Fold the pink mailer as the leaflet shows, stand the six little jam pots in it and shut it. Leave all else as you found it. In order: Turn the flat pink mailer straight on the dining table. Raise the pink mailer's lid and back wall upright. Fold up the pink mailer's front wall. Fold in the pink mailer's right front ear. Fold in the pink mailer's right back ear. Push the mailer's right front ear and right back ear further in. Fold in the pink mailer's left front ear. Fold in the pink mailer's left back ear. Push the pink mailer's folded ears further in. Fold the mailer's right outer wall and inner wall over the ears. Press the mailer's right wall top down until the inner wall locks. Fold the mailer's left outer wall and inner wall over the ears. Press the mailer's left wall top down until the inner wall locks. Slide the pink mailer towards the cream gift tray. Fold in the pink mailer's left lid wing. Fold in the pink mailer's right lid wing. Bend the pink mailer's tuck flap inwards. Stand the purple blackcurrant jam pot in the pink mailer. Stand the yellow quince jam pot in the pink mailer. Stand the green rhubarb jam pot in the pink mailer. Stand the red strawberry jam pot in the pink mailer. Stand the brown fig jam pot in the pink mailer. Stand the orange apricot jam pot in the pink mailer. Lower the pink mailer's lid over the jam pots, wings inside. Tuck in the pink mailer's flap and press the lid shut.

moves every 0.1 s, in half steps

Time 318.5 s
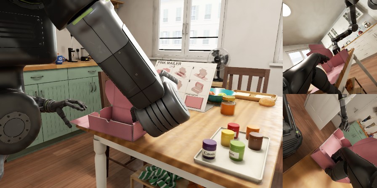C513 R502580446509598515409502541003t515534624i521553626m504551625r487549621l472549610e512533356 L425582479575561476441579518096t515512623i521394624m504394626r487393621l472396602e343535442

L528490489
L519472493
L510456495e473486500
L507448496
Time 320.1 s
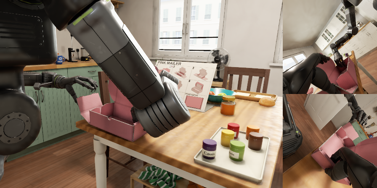C513 R502580446509598515409502541003t516533624i521552626m504551624r487548621l472549610e512533356 L440554472570568480439573531096t515513623i521394624m504394626r487393621l472396602e333527446

hold
Rt500527490i498482492m500497499r501498499 Lt500496501
Rt500510498i499494498m500499500r500499500
R498502499t500499500i500501500m500501500r500501500l500501500
Ri500502500m500502500r500502500l500502500
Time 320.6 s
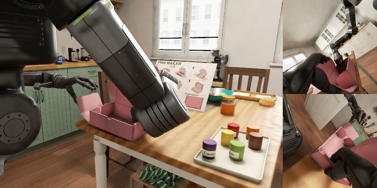C513 R502580446509598515409502541007t516530625i521553626m504551625r488548621l473550610e512533356 L439554472570568480439572532096t515512623i521394624m504394626r487393621l472396602e333527446

Rt500500499i500502500m500503500r500503500l500503500 Lt500496501
R496504505493504504500t500500499i500503500m500503500r500503500l500503500
R495508509487508509500t500498499i500508500m500507500r500507500l499507500 L501498498
R494510513487510509500t500493499i500518500m500513500r500513501l500517500
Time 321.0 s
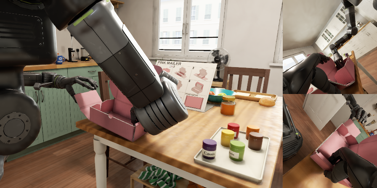C513 R501581447506599509410501544019t516525624i521560626m504557625r488554621l472556610e512533358 L440554472570568480439573531096t515509624i521394624m504394626r487393621l472396602e333527446

R495512509490508507500t499489499i500520498m500513500r500517501l500519500
R496512505t499484499i499520498m500520501r500518500l500516500
R498510501t499480499i500514499m500523500r500519500l499519500
R498512499t500484500i500519501m500523500r500521500l501516500 Lt500499500
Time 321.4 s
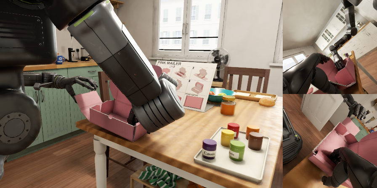C513 R500583448504600506412501547061t515505623i521579624m504582625r488579622l471583610e510532361 L440554472570568480439573531096t515509623i521394624m504394626r487393621l472396602e333527446

R499514498t500487501i500521501m500520500r500518500l501515497
R499514498t500488500i500528498m500523498r500518499l500515494 Lt500498500
Rt500489499i500527494m500517499r500518500l499515494
Ri500517495m500509500r500513500
